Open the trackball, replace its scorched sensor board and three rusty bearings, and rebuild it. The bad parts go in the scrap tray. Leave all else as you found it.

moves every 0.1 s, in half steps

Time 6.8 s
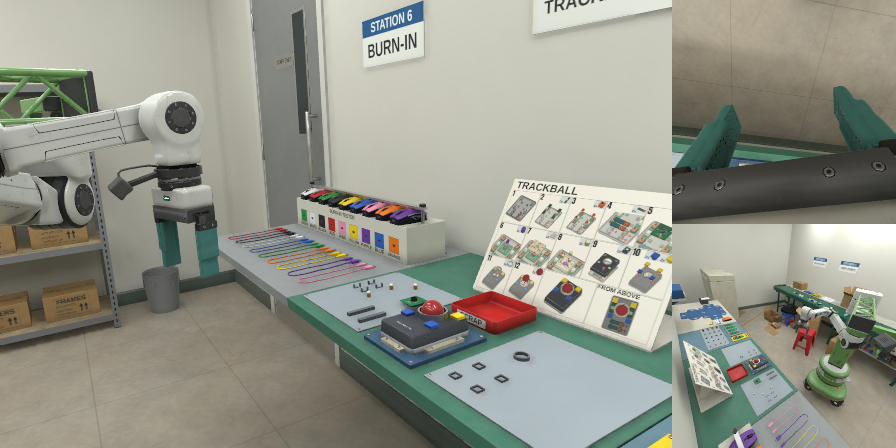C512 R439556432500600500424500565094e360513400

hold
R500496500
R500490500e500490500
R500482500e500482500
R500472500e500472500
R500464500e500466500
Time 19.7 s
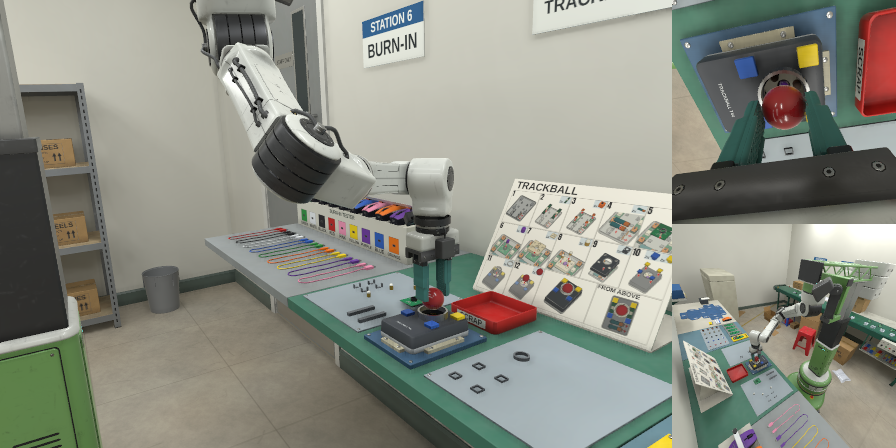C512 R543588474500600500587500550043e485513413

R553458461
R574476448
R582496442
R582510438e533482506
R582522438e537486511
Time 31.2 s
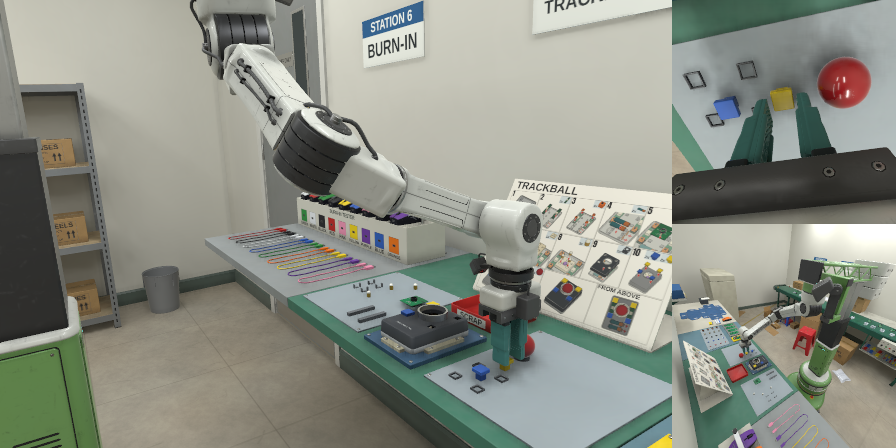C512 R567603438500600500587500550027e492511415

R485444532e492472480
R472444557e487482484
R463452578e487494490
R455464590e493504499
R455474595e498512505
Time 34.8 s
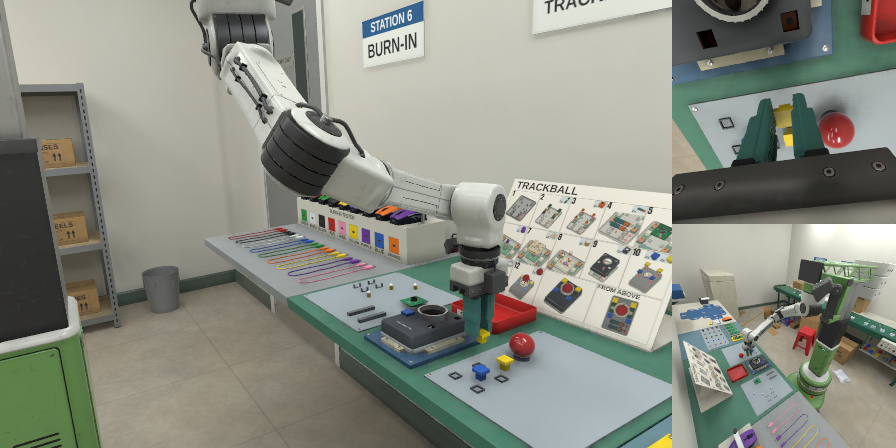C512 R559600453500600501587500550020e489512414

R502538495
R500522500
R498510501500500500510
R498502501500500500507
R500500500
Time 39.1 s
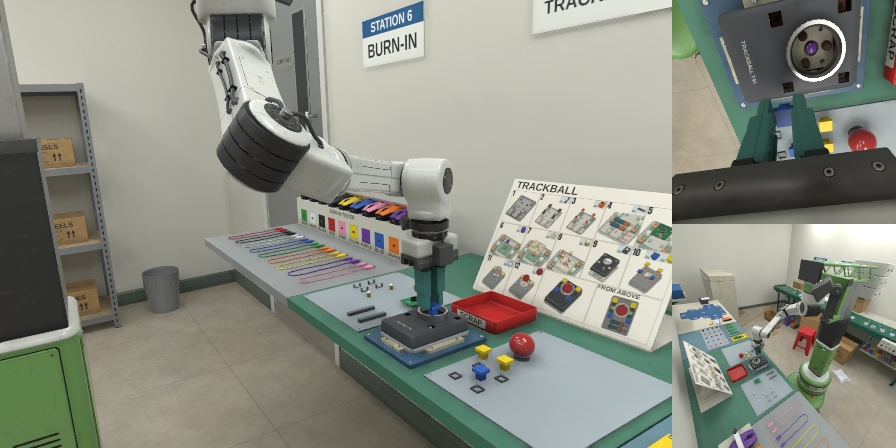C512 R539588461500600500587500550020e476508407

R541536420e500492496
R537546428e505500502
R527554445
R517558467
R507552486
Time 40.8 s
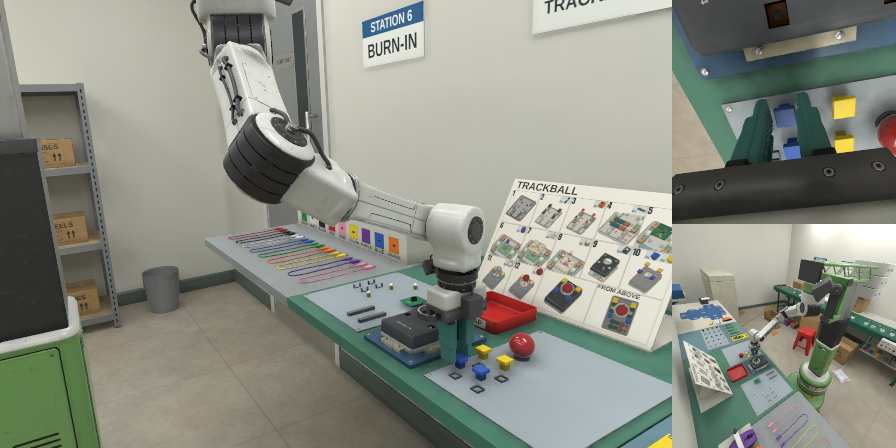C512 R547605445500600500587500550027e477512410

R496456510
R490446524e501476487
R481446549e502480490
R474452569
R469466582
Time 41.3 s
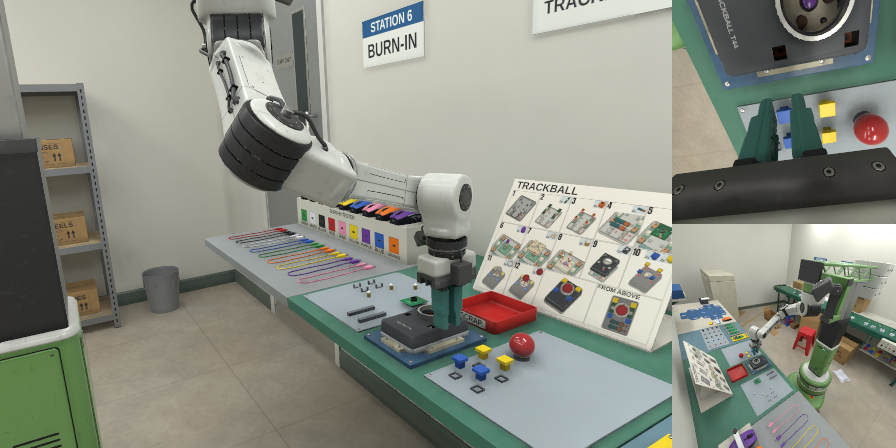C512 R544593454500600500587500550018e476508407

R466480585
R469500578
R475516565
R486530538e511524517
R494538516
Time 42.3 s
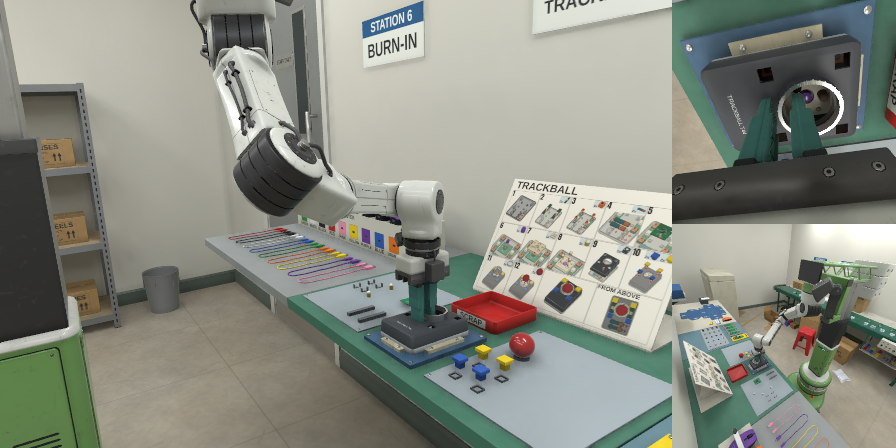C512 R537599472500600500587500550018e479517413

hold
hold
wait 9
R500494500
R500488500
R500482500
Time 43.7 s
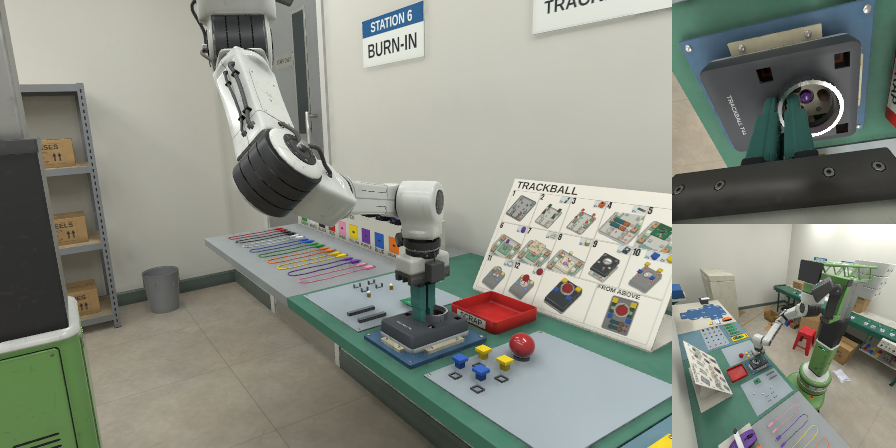C512 R537599472500600500587500549009e479518413

R500476500
R500470500
R497474499
hold
R500496500
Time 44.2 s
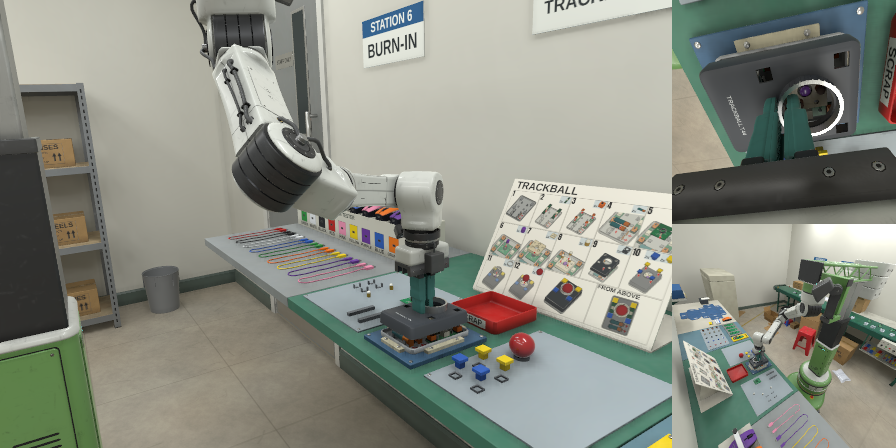C512 R537595472500600500587500550009e479516412

hold
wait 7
R500496500
R500492500
R500484500
R501476497
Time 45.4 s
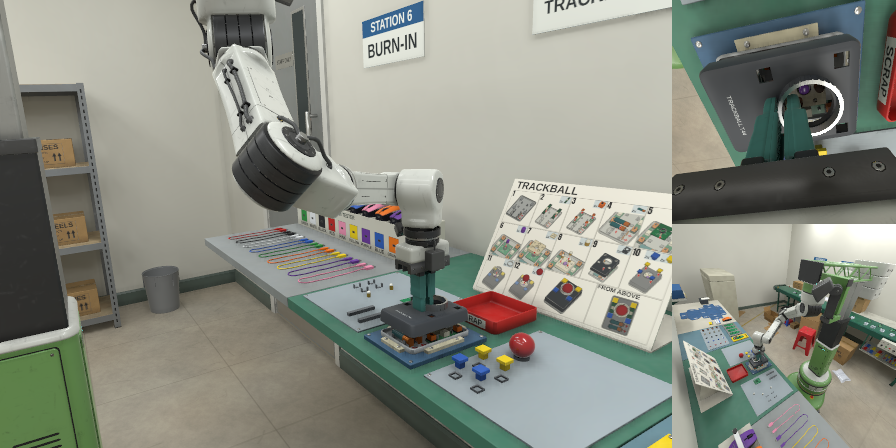C512 R537593472500600500587500550009e479515412

R509466481
R521460461
R536464435e501454476
R547474415e501452476
R555484402e500458478
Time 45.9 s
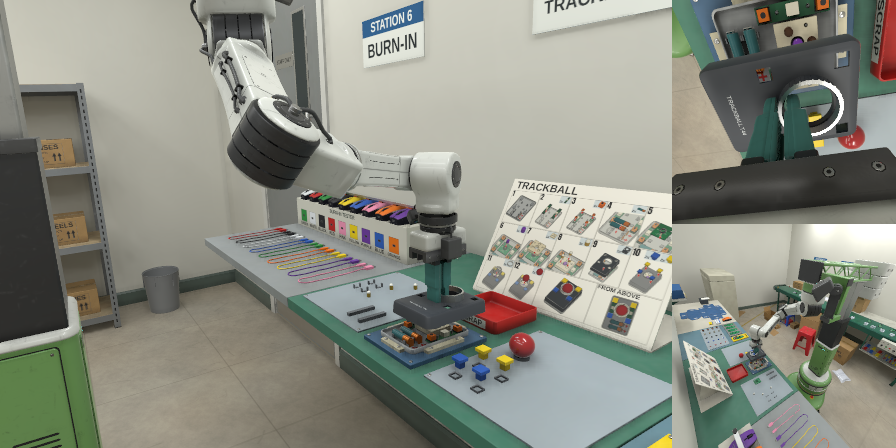C512 R542585462500600500587500550009e479506407

R554492400e502466484
R556500401e507474491
R555506402e514480496
R553514402e520486501
R553518402499502498500e526492505
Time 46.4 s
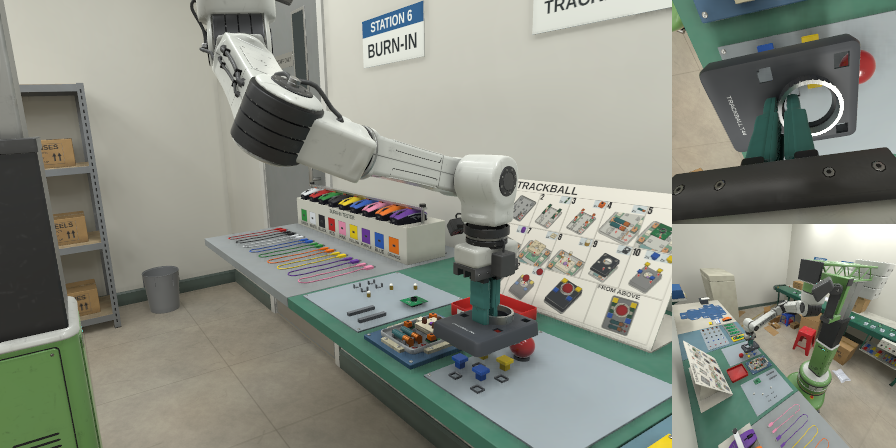C512 R558586433500600501587500550009e481500405

R554528406e532500510
R549538410
R538550430
R526556453
R512552478
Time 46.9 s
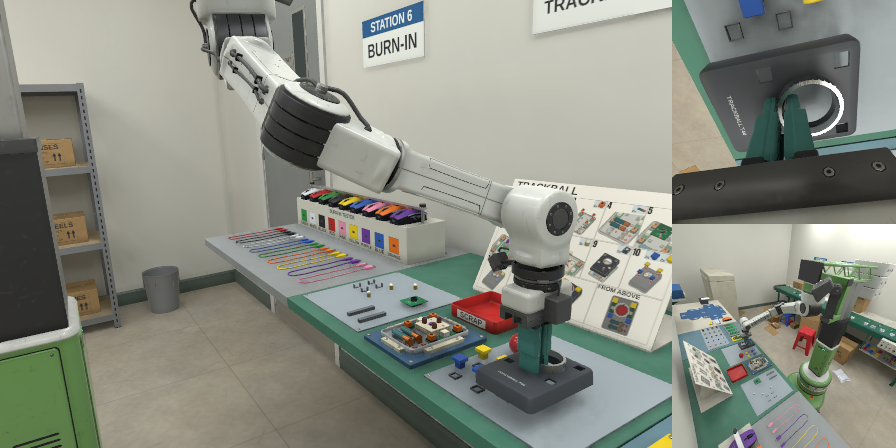C512 R568595414500600501587500549009e490503410

R504540494
R501524502
R499510503498500501510
R498502501500500500509
hold
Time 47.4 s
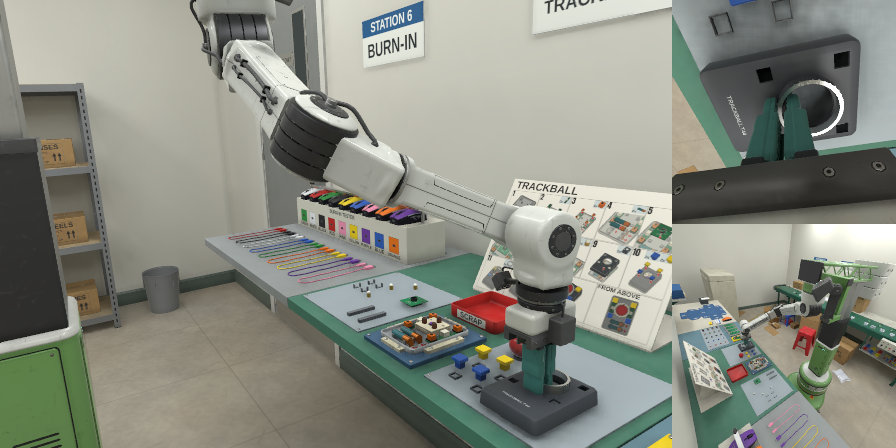C512 R569603412500600500587500549009e492507412

hold
R500500500
hold
hold
hold
R500480500e501482491
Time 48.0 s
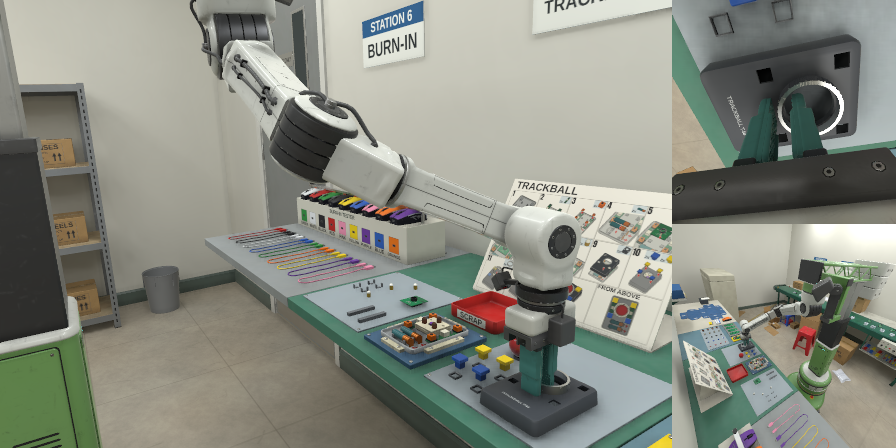C512 R569603413500600500587500549018e492507412

R497460503500500500539
R487450525
R476456553
R467468577
R462480587e476500490
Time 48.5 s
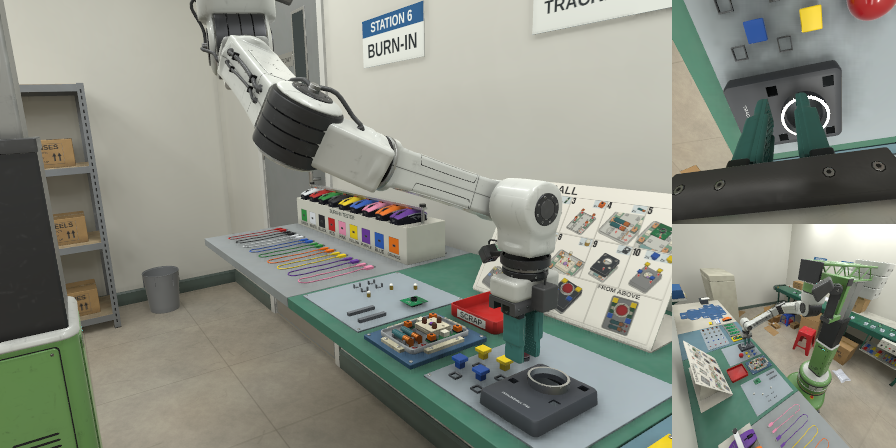C512 R565593422500600500587500549030e486502408

R458488593e482504494
R458492593e487510499
R457496594e489518505
R459500595e495522509
R459504595
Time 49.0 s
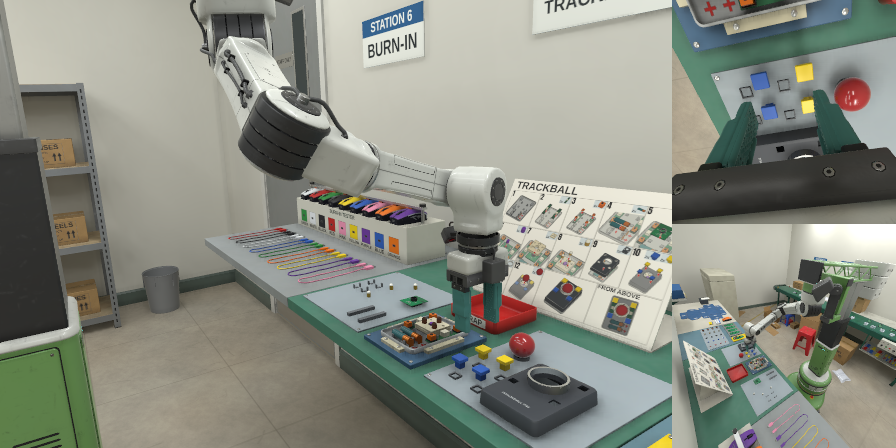C512 R555591446500600500587500549057e482506408

R458506593500498500500
R458510593
R460516590e510534524
R465528582e511536528
R470538564e510536528
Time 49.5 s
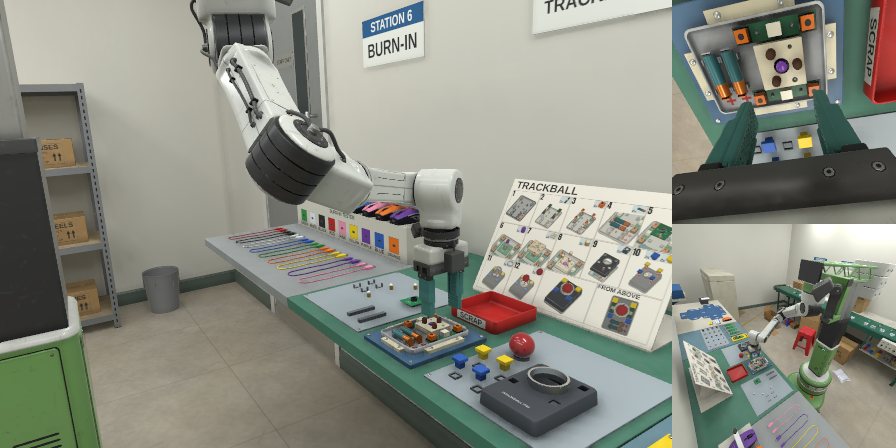C512 R545595470500600500587500550057e484514413

R482544540
R493546514
R498538501
R500526500501500502487
R500512500
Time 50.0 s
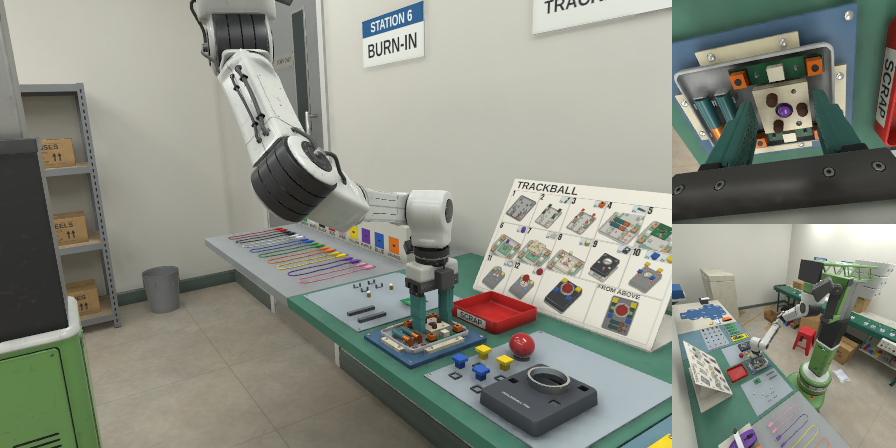C512 R542605475500600500587500550057e484521418

R500506500
hold
hold
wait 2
R500496500
R500488500
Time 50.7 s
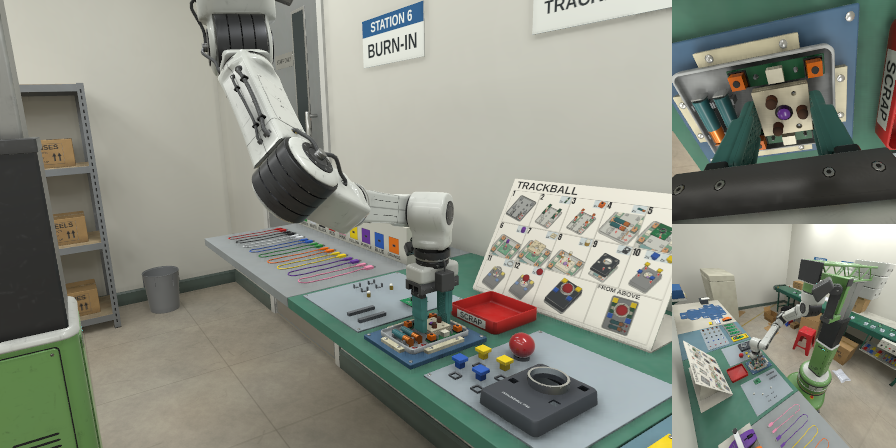C512 R542605475500600500587500550050e484521418

R499472498
R502462504
R505458524
R512460549
R518470575e552510532
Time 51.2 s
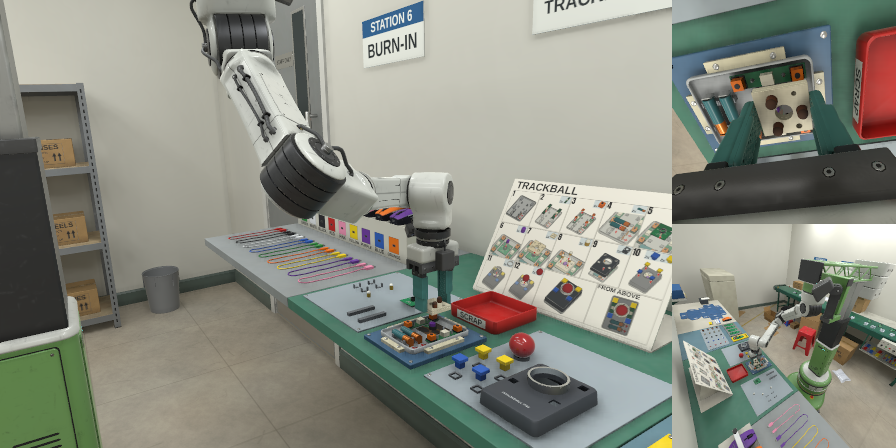C512 R544596482500600500587500550050e487520418

R522482590e563518548
R525494598e562526561
R524500600e558528567
R523506599e556526572
R523512599e552526574
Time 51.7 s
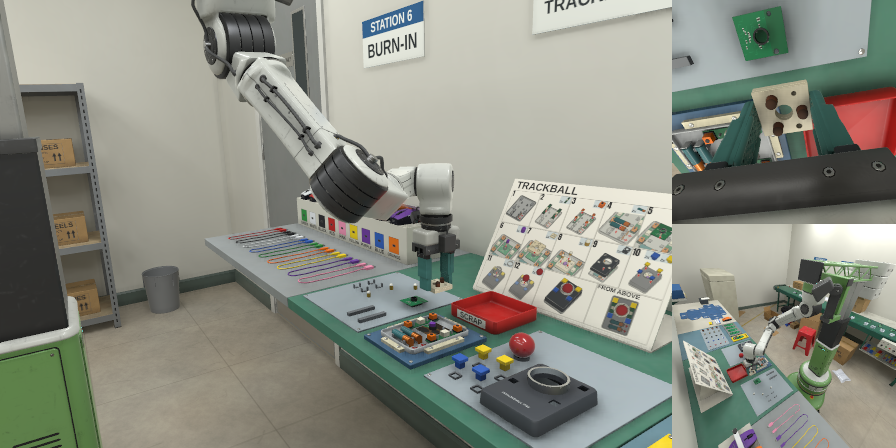C512 R551595507499600500587501550050e503525434

R524520594e547524578
R522528590e541522578
R517538573e528518567
R513548551e515518552
R507544527e502514532
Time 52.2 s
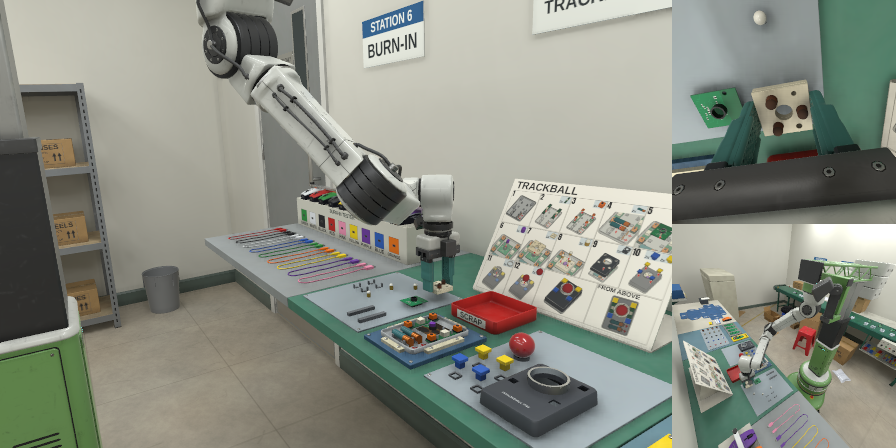C512 R555605525499600500587501550050e513531452

R504536509e495512515
R500522500e495506504
R499512498499500498510
R500502500499500498507
hold
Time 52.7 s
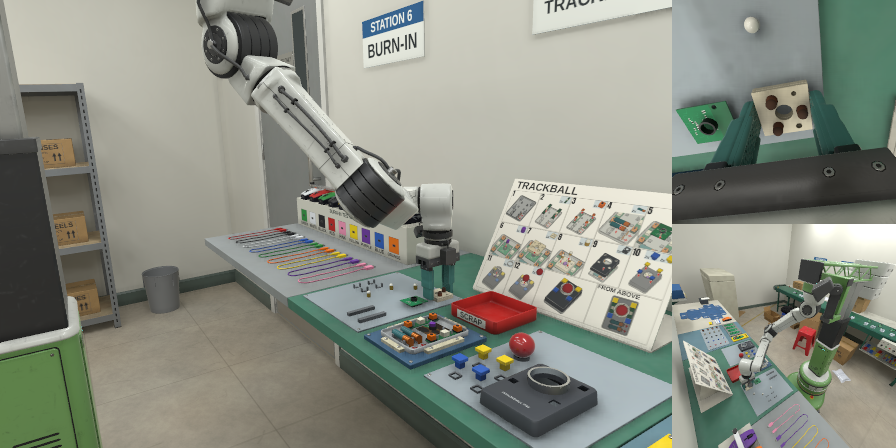C512 R556609526500600500587500550055e512532454

hold
hold
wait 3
R500490500
R500478500
R500466500
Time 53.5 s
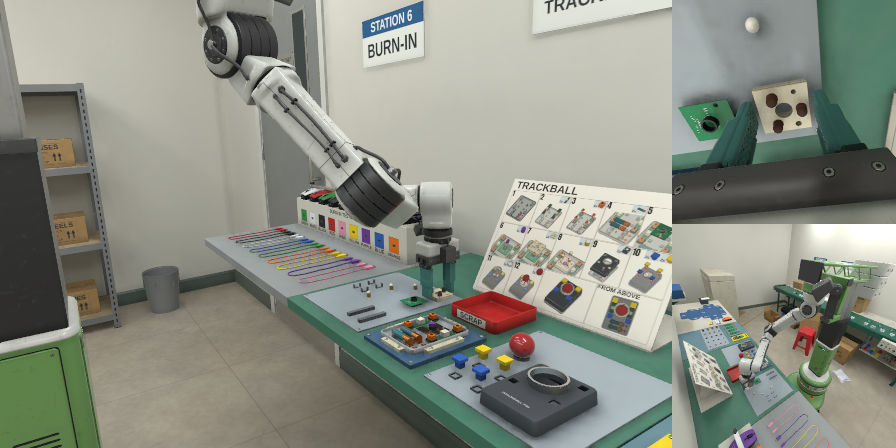C512 R555608526500600500587500550057e512532454

R498460496500500500461
R493454477
R488452455e489480448
R484458429e476476432
R479470413501500502500e462478425
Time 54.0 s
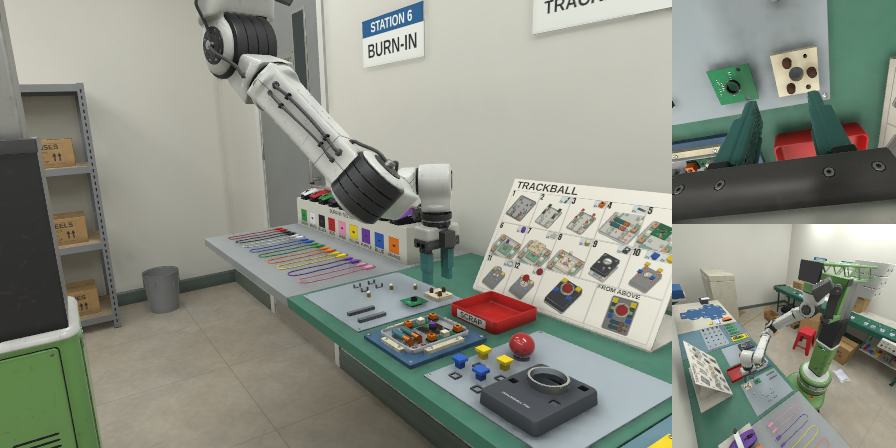C512 R554597520501600500587499550047e510528444

R476482406e451480423
R475488404e447478425
R477494401e445476430
R477500401e442474433
R475508404e441474440
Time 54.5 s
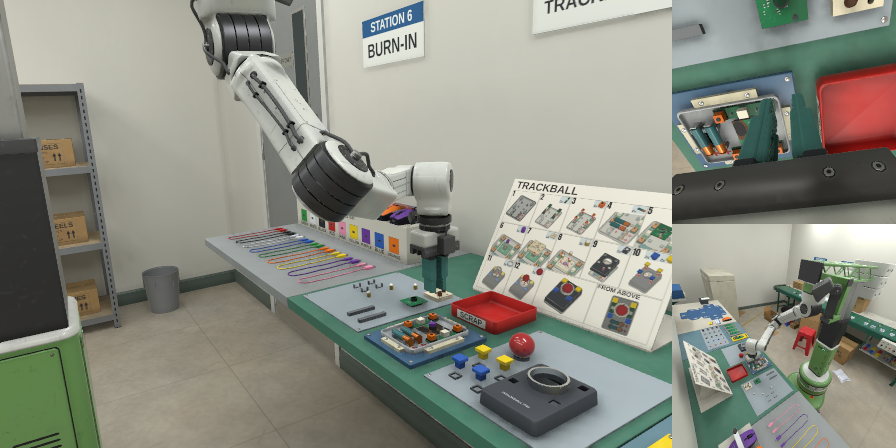C512 R547593492500600500587500550018e495522425

R476514406
R480524421
R484532442
R491536469
R499532487
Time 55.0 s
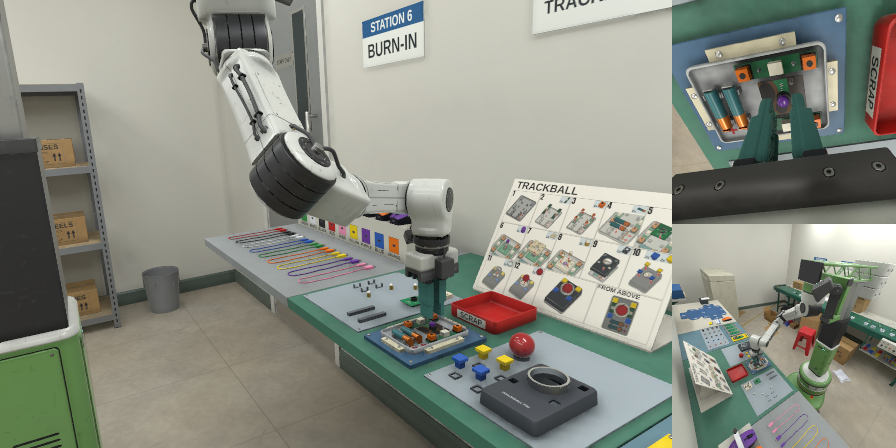C512 R542600475500600500587500550018e483519417

R500526500
R500516500500500500490
R500510500
hold
hold
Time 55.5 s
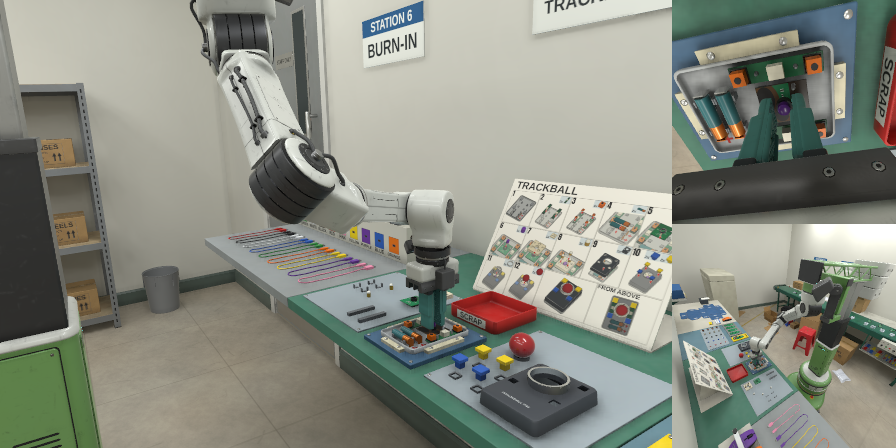C512 R542604475500600500587500550018e483521418

hold
hold
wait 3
R500494500
R500486500
R500474500
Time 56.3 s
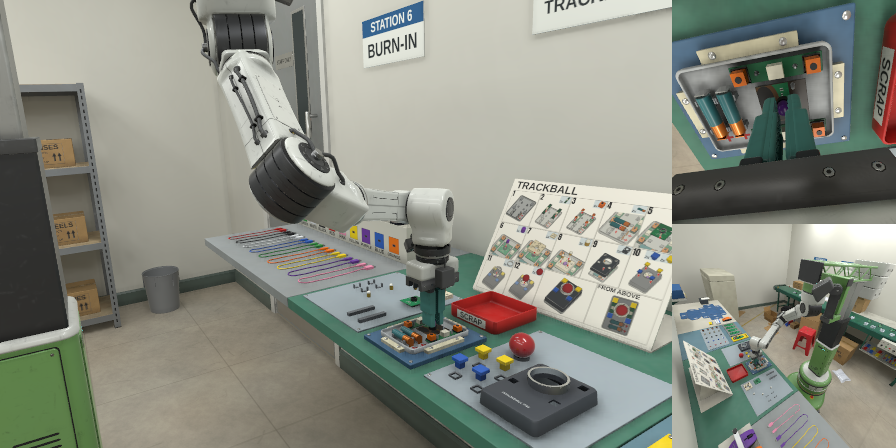C512 R542603475500600500587500550011e483521417

R499466503e507484491
R497458523e516488498
R496458547e525498509
R494468574
R494478589
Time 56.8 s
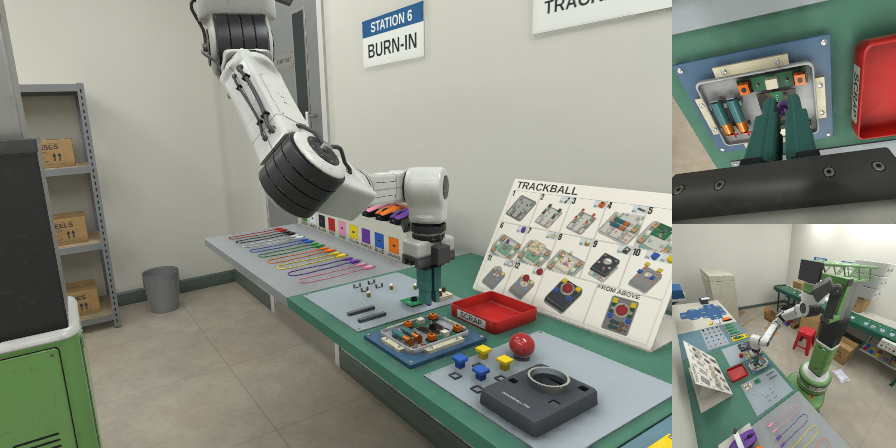C512 R542593484500600500587500550011e488520419

R491490599
R492498601
R492508601e545534566
R491516594e541532567
R494526578e528530558
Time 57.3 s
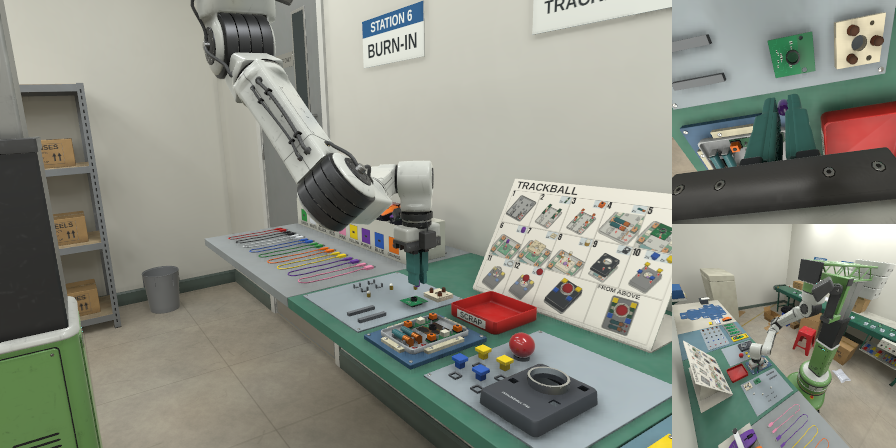C512 R540593507500600500587500550011e499529434

R495534556
R498532527
R498526510
R500514500
hold
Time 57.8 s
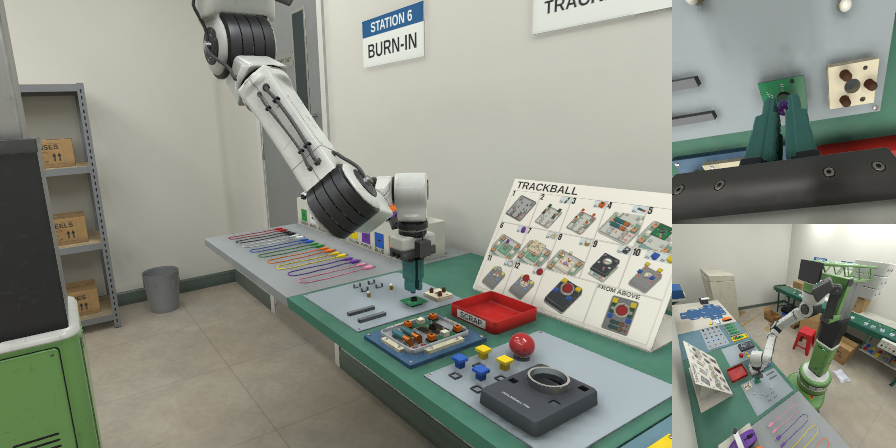C512 R539601517500600500587500550011e500533441

hold
R500500500
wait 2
R500512500
R499526498
R499524498
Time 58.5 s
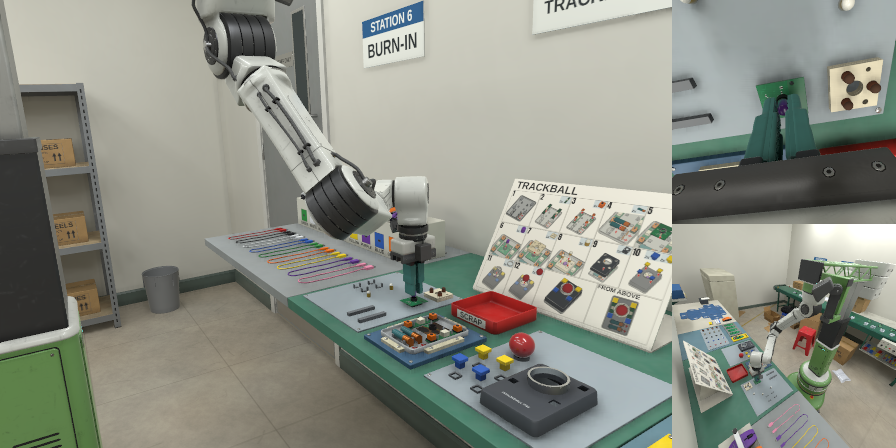C512 R539604517500600500587500550011e500534441

R499512498
hold
hold
R500506500
R501502502
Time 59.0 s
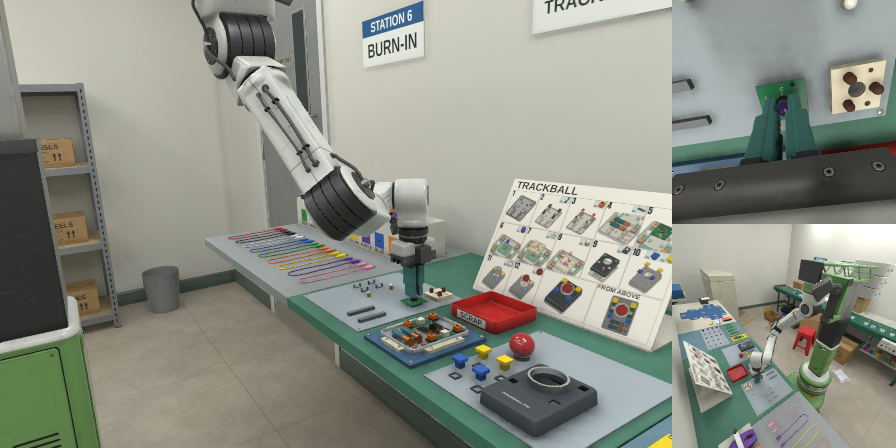C512 R540604516500600501587500550011e499534441

hold
R498502501
R496502500
R495502498
R497502497
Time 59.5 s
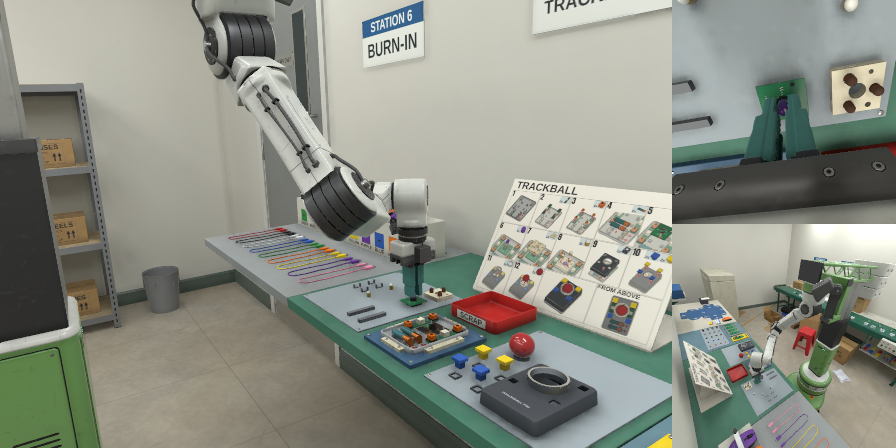C512 R539604517500600501587500550011e499534441

R500502496
hold
R503502497
R504502498
R503502501
